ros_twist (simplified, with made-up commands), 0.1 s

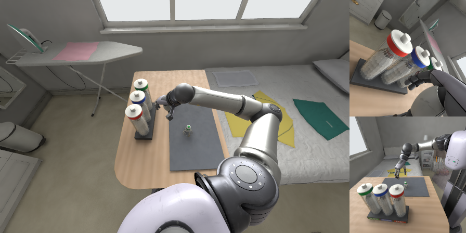R 447 -95 260, 1 0 -100, 84 54 1, 62, tips 13 2 105, 20 76 105, 5 76 106, -8 34 55. Base. Head -21 57. Camera 115 -27 735, 50 -19 -84, -36 -93 0

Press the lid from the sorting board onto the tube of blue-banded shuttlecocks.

twist: {linear: {x: -0.072, y: -0.034, z: -0.159}, angular: {x: 0.01, y: 0.01, z: 0.19}}
gripper: {position: 0.062}
thumb: {thumb_x: 0.000, thumb_y: 0.000, thumb_z: 0.000}
index: {index_x: 0.000, index_y: 0.000, index_z: 0.000}
middle: {middle_x: 0.000, middle_y: 0.000, middle_z: 0.000}
ring: {ring_x: 0.000, ring_y: 0.000, ring_z: 0.000}
cmd_vel: {linear: {x: 0.000, y: 0.000}, angular: {z: 0.00}}
head: {pan: 0.00, tilt: 0.00}
